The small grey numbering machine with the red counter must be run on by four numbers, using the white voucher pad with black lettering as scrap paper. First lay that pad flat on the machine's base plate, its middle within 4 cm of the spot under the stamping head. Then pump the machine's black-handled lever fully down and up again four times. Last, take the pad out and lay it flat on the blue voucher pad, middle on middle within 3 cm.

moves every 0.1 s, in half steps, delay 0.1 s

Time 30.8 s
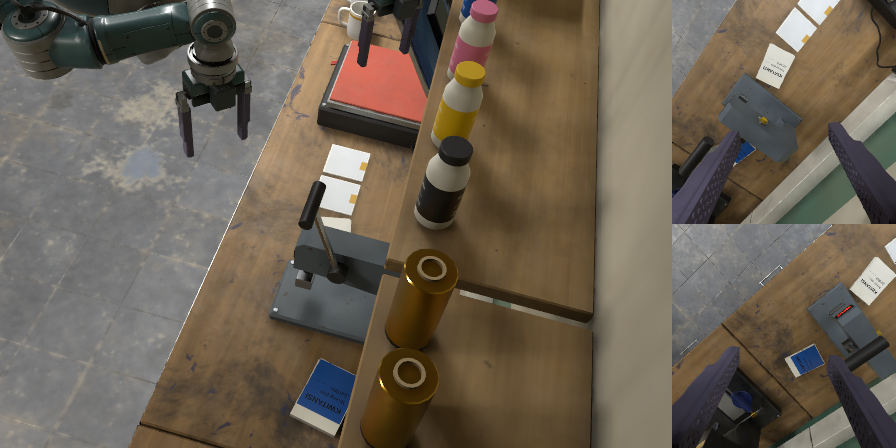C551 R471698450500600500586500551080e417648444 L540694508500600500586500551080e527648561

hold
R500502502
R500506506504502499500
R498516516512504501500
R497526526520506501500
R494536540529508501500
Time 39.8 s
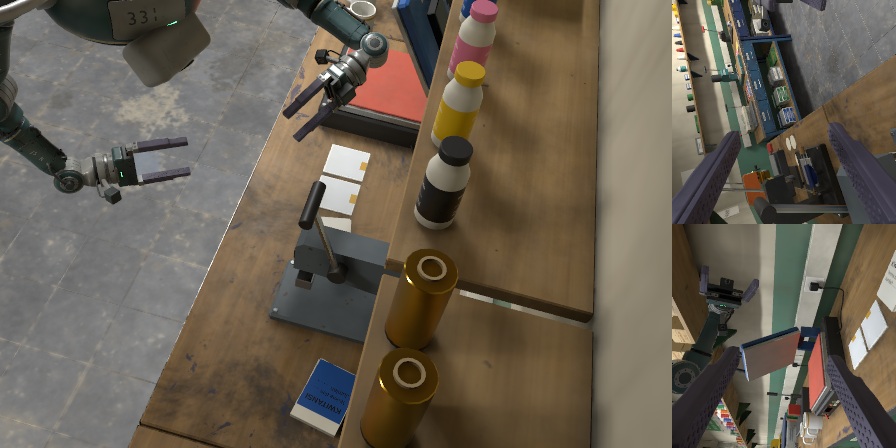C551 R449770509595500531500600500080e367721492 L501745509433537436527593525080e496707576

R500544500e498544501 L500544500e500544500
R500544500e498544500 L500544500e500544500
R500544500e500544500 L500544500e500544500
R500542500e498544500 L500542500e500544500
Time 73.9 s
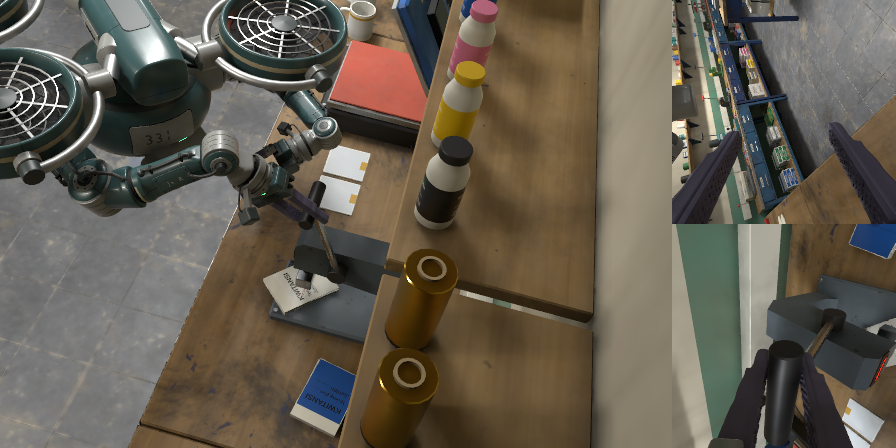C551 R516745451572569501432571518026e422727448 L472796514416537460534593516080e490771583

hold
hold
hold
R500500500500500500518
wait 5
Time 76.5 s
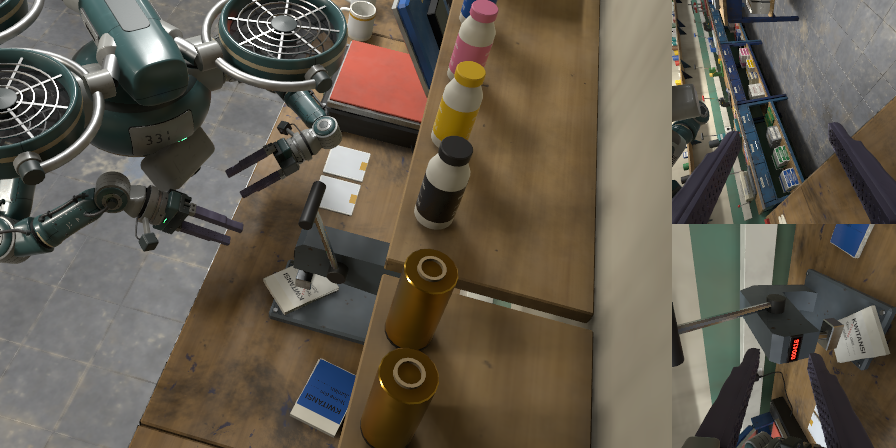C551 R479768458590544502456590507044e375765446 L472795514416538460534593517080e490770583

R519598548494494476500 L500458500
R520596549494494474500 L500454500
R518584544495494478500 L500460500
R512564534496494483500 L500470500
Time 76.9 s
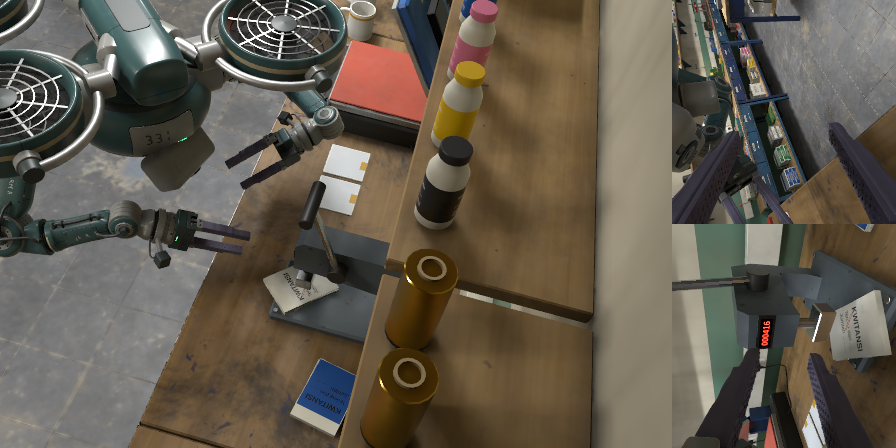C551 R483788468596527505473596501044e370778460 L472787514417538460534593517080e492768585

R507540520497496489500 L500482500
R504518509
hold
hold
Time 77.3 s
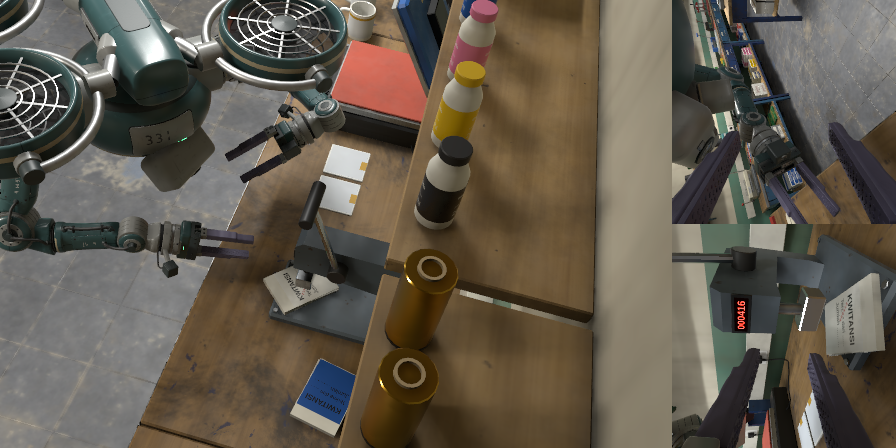C551 R485798473598519507481598498044e371781466 L472783514416538460534593517080e493767585

hold
hold
hold
R500508500e499510504 L500508500e500510498
R500524500e499526504 L500524500e500524498
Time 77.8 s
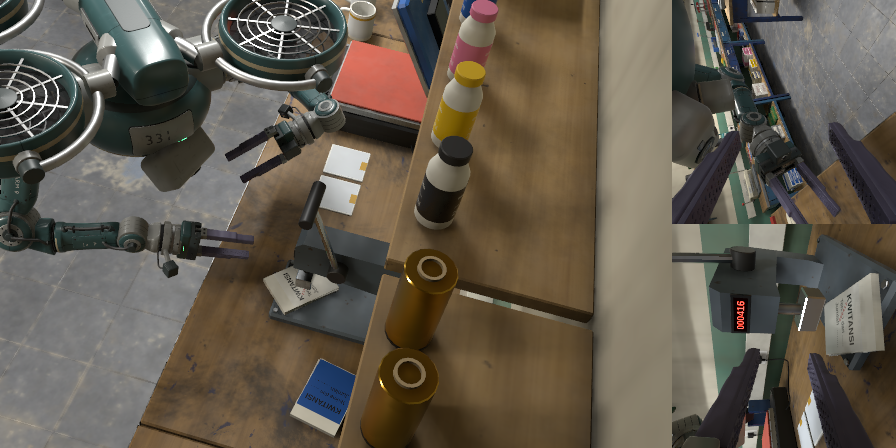C551 R485798473598519507481598498044e371781466 L472783514416537460534593516080e493768585

R500540500e499540504 L500540500e500538500
R500550500e500544502 L500550500e500546500
R500554500e500546502 L500554500e498548500
R500552500e500544500 L500552500e498546500
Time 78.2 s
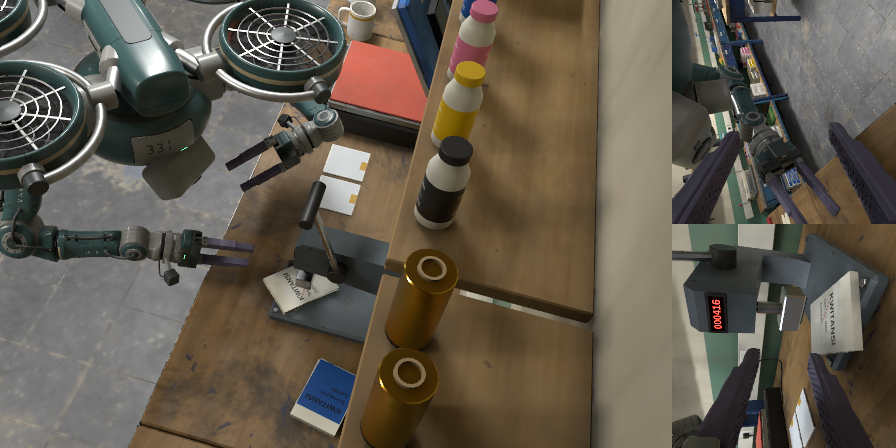C551 R485806473598519507481598498044e371788466 L472792514416537460533593517080e492774585

R500546500e500544500 L500546500e500544500
R500542500e500544500 L500542500e500544500
R500542500e500544500 L500542500e502544500
R500544500e500544500 L500544500e500544500
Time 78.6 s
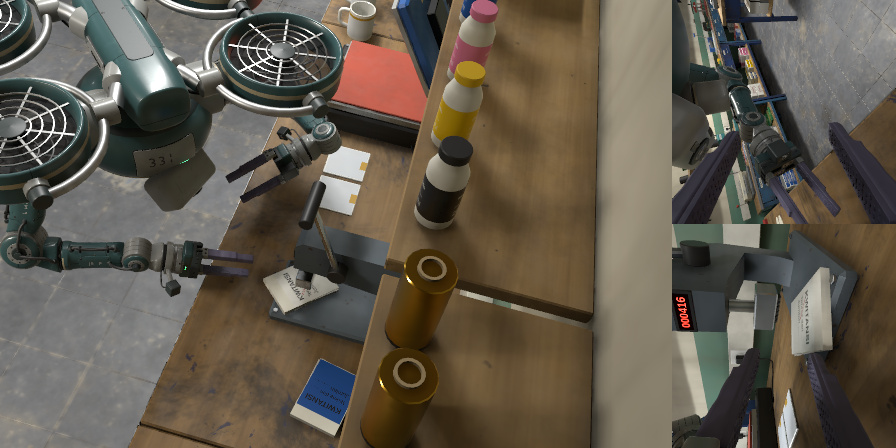C551 R485816473598519507481598498044e371797467 L472801514416537460534593516080e492784585

R500542500e500544500 L500542500e502544500
R500538500e498544500 L500538500e502544500
R500524500e499536498 L500524500e504536501
hold
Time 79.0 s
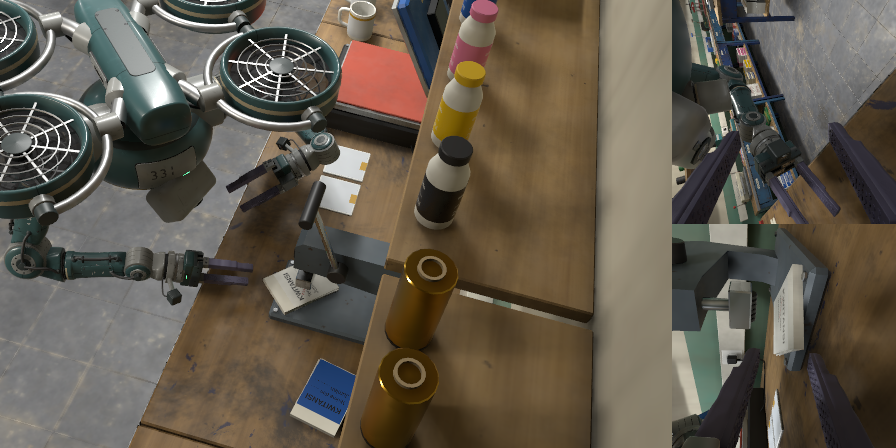C551 R485824473598519507481598498044e371806466 L472809514416537460534593517080e492793585

L500502500
hold
hold
R500502500
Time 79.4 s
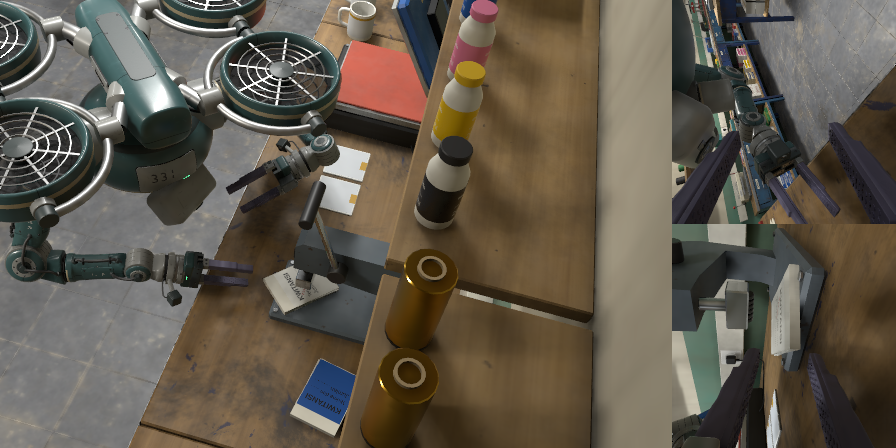C551 R485825473598519507481598498044e371809466 L472810514416537460534593516080e493795585

R500502500500500500492
R508506500
R520512501
R534518503
R543520503
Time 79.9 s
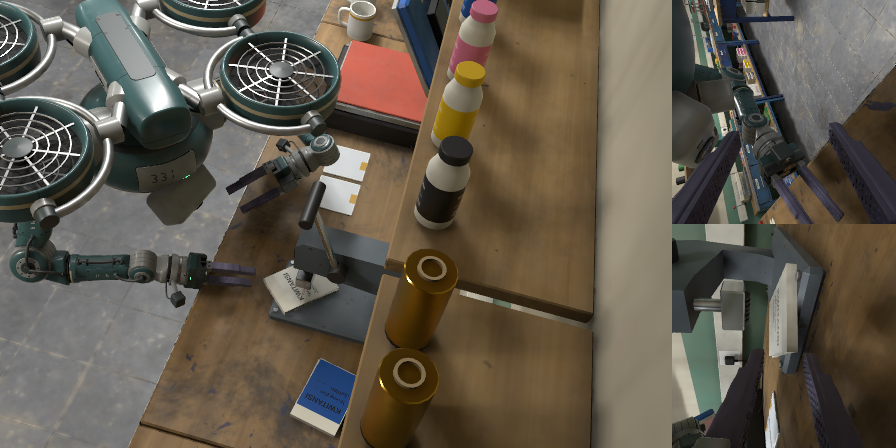C551 R487826473598519507481598498036e372809466 L472810514416537460534593516080e493795585

R547516504500502500500
R545508503
R534500503
R525494500
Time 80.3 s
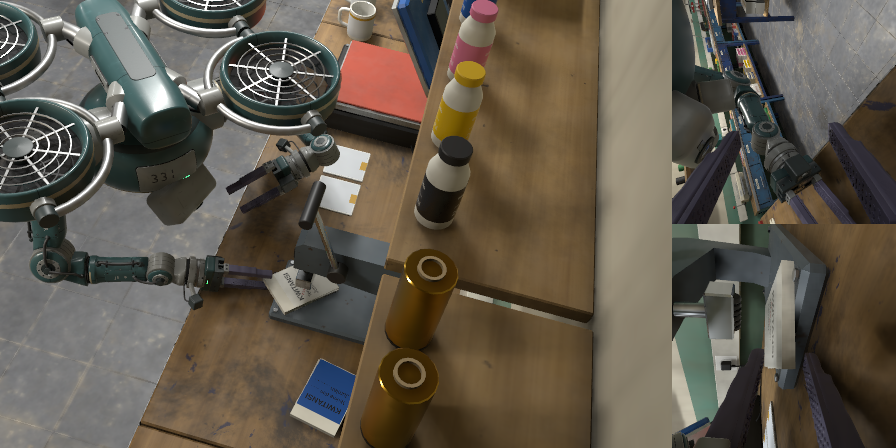C551 R496829474598519506481598499036e382811468 L472810514416537460534593516080e493795585

R515486500
R508476500
R502472500
R502474500
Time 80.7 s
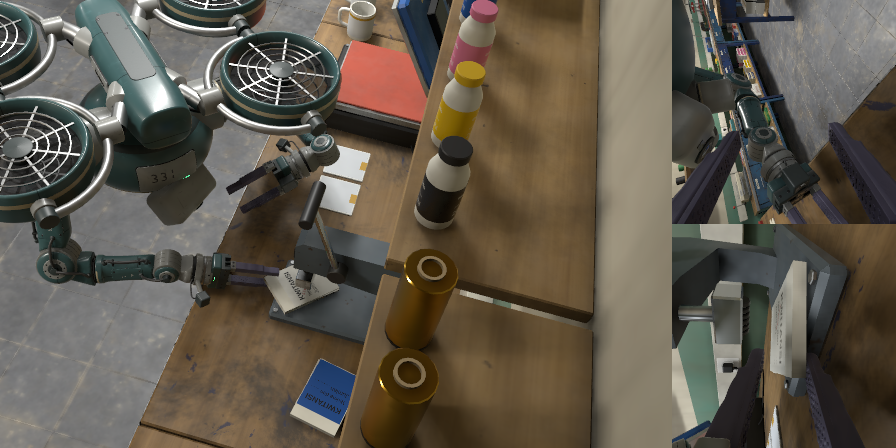C551 R499825474598519506481598499036e385811468 L472810514416537460534593516080e493795585

R500484500
hold
hold
hold
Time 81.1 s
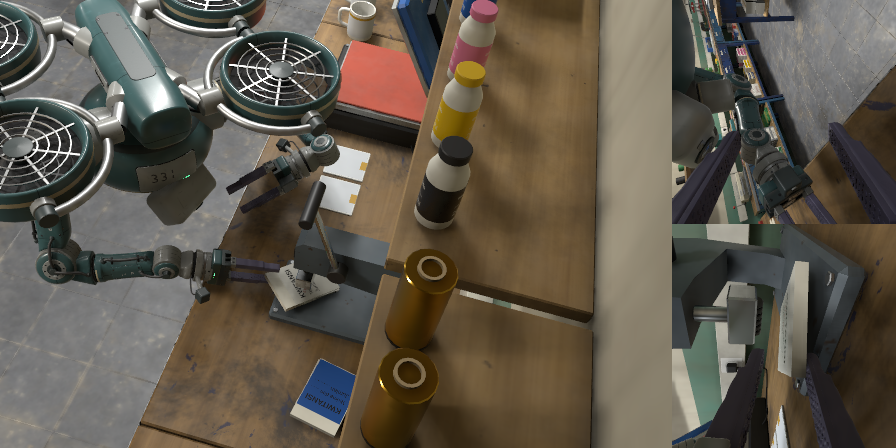C551 R499822474598519506481598499036e385811467 L472810514416537460534593516080e493795585

hold
hold
R500500500500500500464
hold
hold
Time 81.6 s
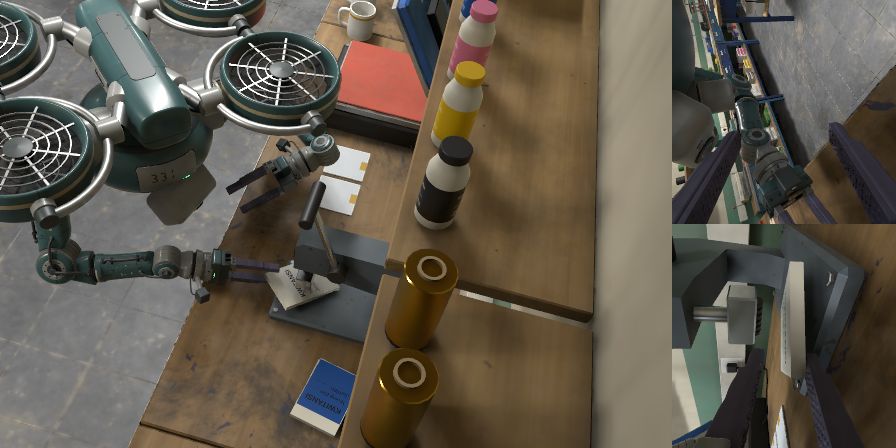C551 R499823474598519506481598499036e385811467 L472810514416537460534593516080e493795585

hold
hold
hold
hold
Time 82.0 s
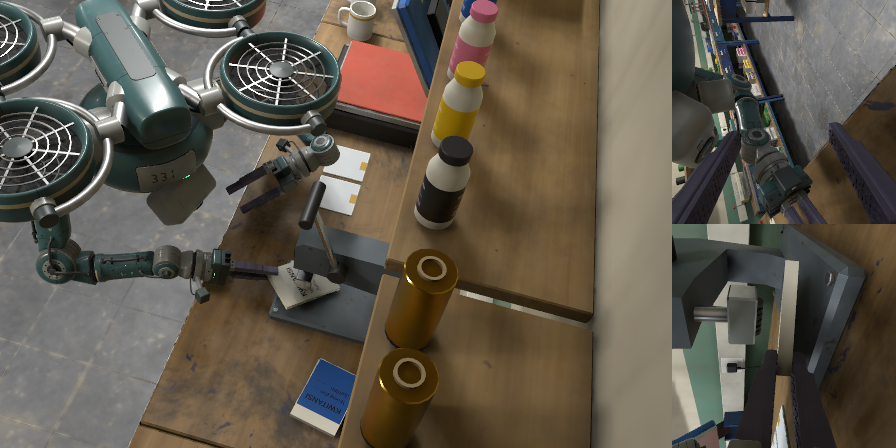C551 R499822474598519506481598498012e385811467 L472810514416537460534593516080e493795585

hold
R498498500
R488494499
R476488488
R471482461502506500500
R474480431502514500500
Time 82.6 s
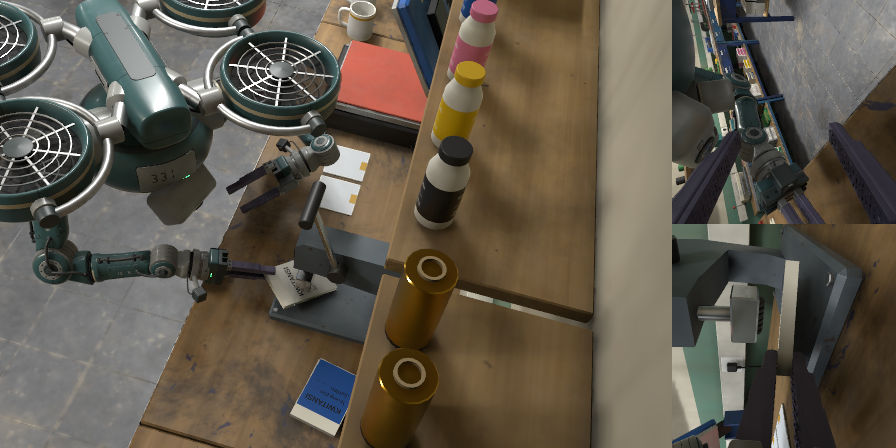C551 R497821473598520506480598499011e383810466 L472810514416537460534593516080e493795585

R483482407500520500500
R494486389500522502500
R505490384500524502500
R522492390501524502500
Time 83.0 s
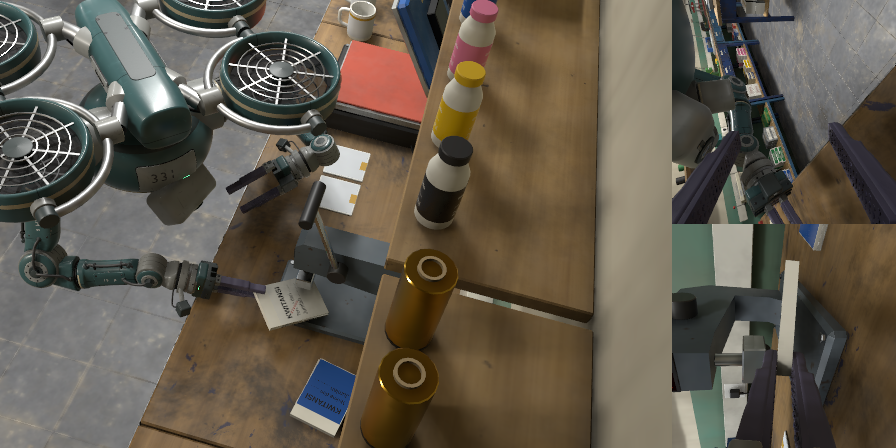C551 R493818456598521495479598502011e379807461 L472810514416537460534593516080e493795585

R546500402501526502500
R567506410500526502500
R576510412499526504500
R576512414499526504500
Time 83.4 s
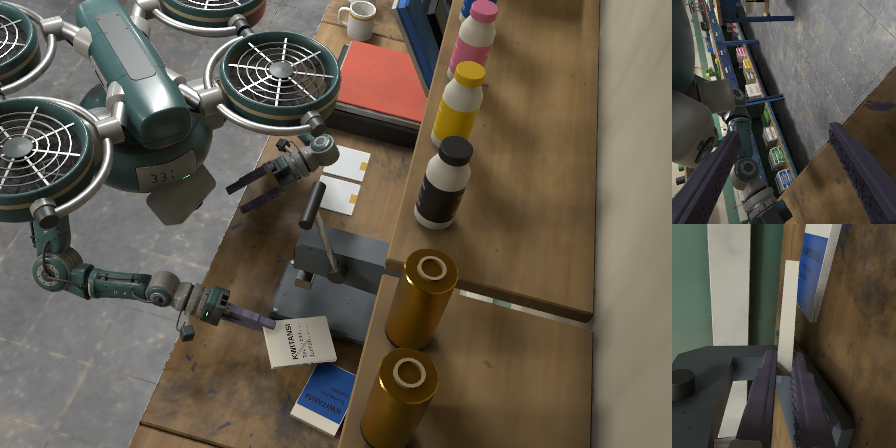C551 R501818435595523478478597506011e390806459 L472810514416537460534593516080e493795585

R572512420501524504500
R563514434501522502500
R542520457500514502500
R521528483
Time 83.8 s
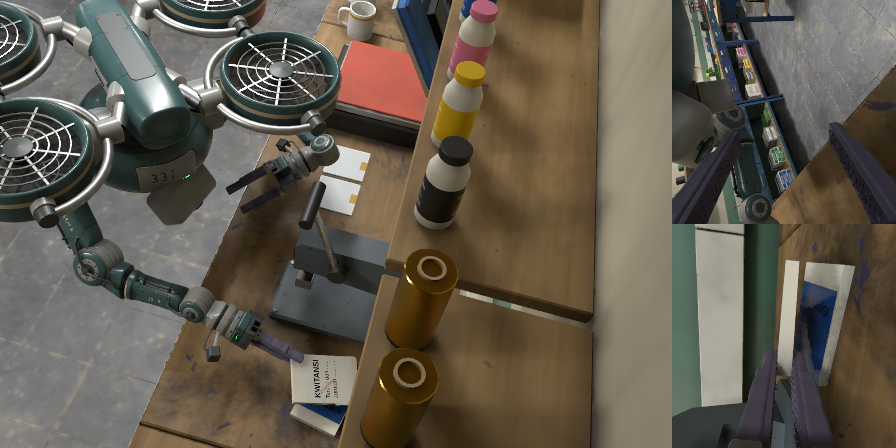C551 R515820418589525463477597510011e410799461 L472810514416537460534593516080e493795585

R505526495500502500500
R502518500
R502510500
hold
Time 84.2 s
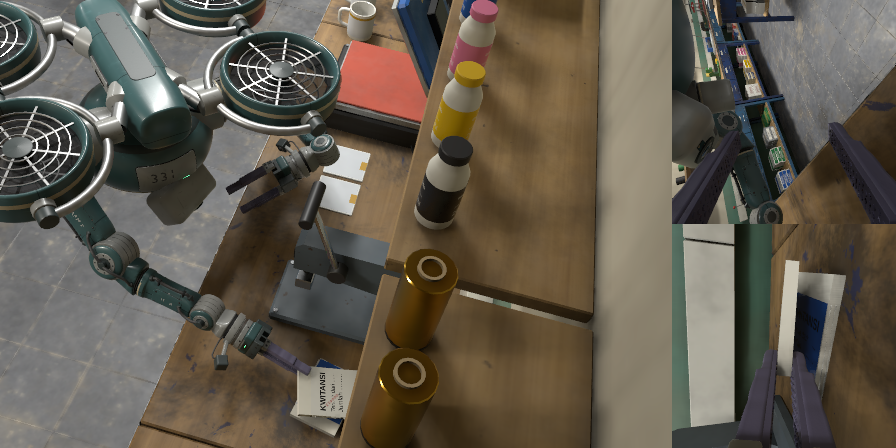C551 R518825416588526460477597511011e416796463 L472810514416537460534593516080e493795585

hold
R500500500498500500533
hold
R500500500500500500500
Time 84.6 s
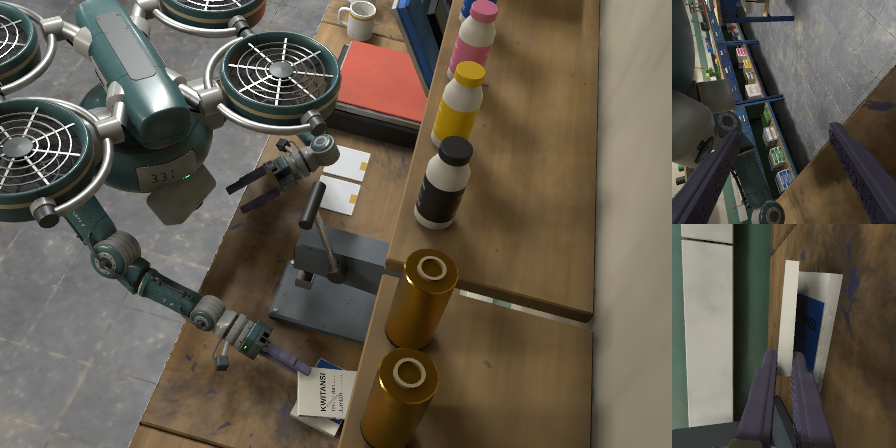C551 R518826416588526460477597511011e417796463 L472810514416537460534593516080e493795585

hold
hold
hold
hold
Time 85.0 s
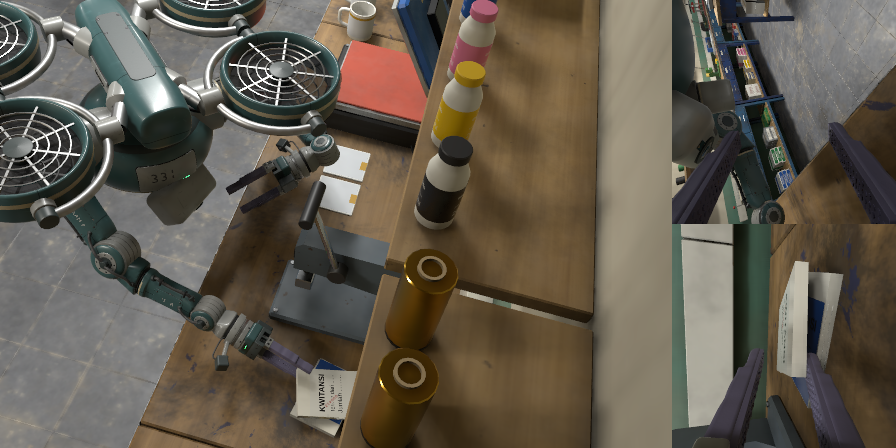C551 R518826416588526460477597511041e417796463 L472810514416537460534593516080e493795585

hold
hold
R500500500501500504500
R500500500505500512500
R500500500509500521500
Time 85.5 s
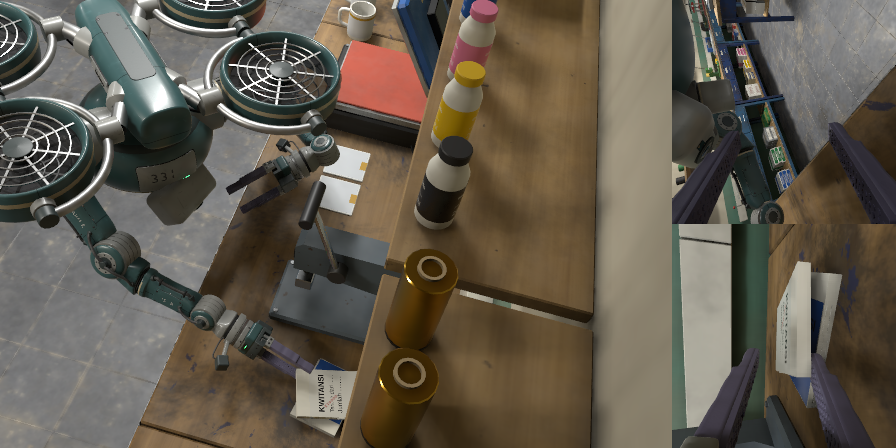C551 R518826416587528460475596512045e417796463 L472810514416537460534593516080e493795585

R500502500513500528500e512474485
R500504500516500533500
R500502502516500535500
R495504503512500532500
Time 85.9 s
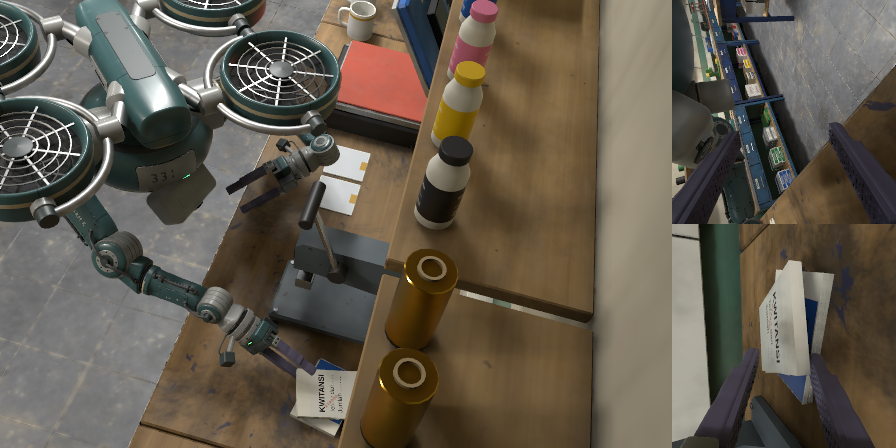C551 R518826416580548464456588521045e419791460 L472810514416537460534593516080e493795585

R490508506510500523500
R488512507507500512500
R484516506503500505500
R477514509
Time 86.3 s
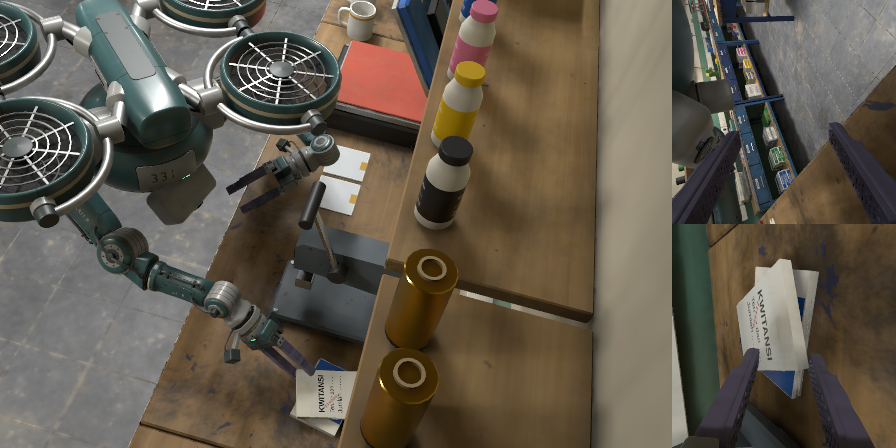C551 R516828417572561467444579526045e422786458 L472810514416537460534593516080e493795585

R474508512
R467496514
R463482517
R458454520
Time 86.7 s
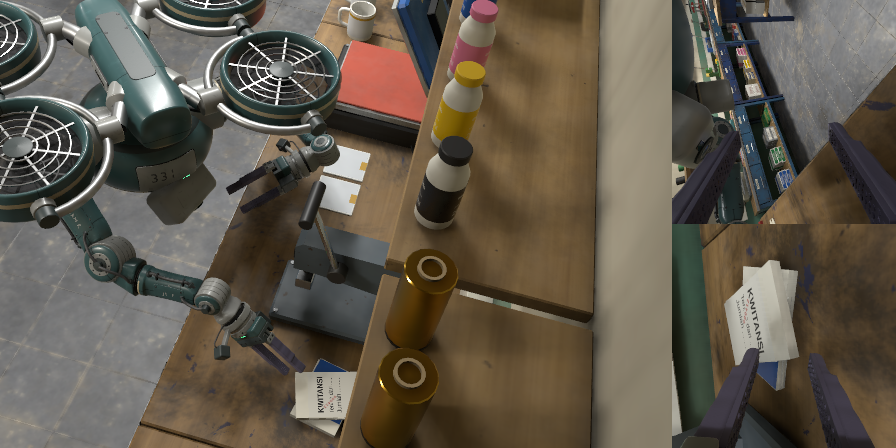C551 R510828419572561467444579526044e416791457 L472810514416537460534593516080e493795585

R458428520
R463422515
R472434511
R486460507
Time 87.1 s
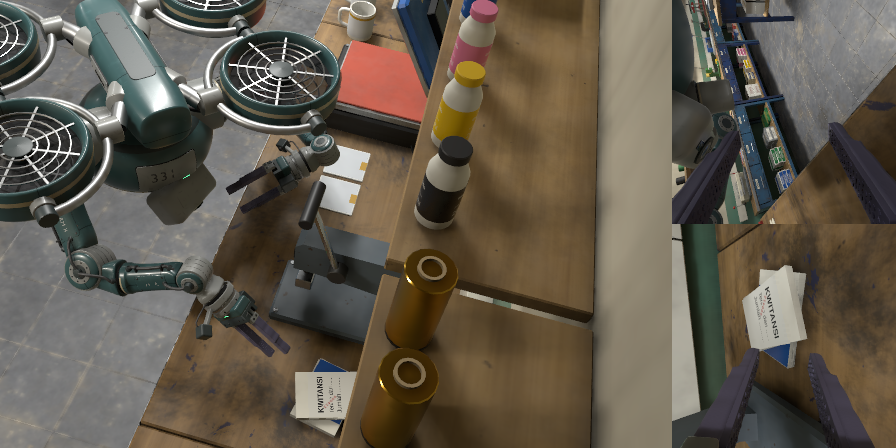C551 R502815423572561467444579526044e407794453 L472810514416537460534593516080e493795585

R495482503
hold
hold
hold
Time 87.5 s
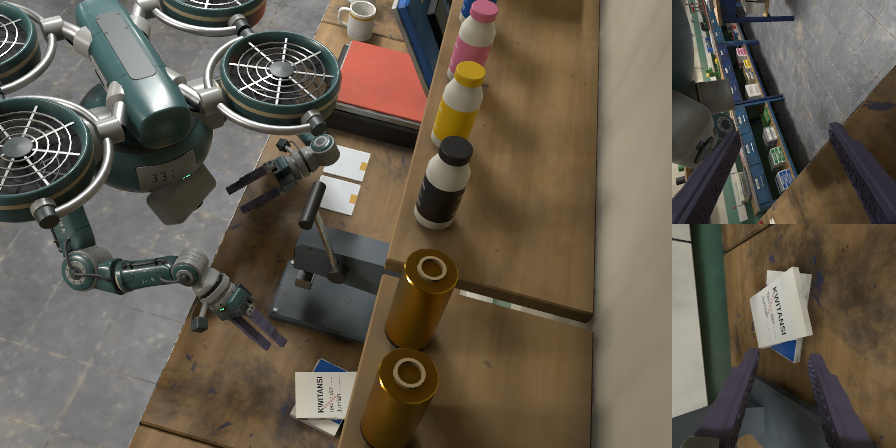C551 R501812424572561467444579526044e406793452 L472810514416537460534593516080e493795585

hold
hold
hold
hold
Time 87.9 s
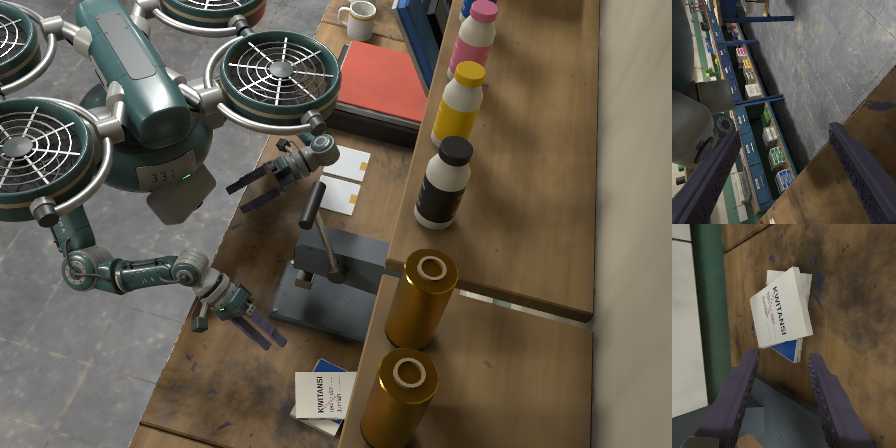C551 R501812424572561467444579526044e406793452 L472810514416537460534593516080e493795585

hold
hold
hold
hold
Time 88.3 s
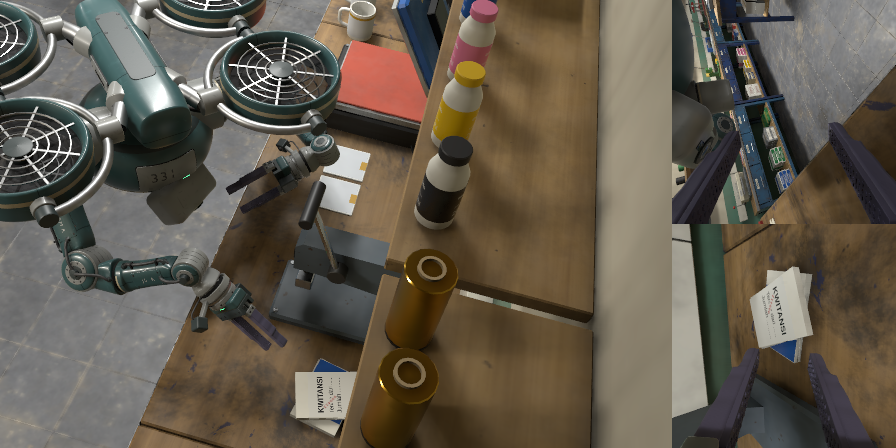C551 R501812424572561467444579526044e406793452 L472810514416537460534593516080e493795585

done
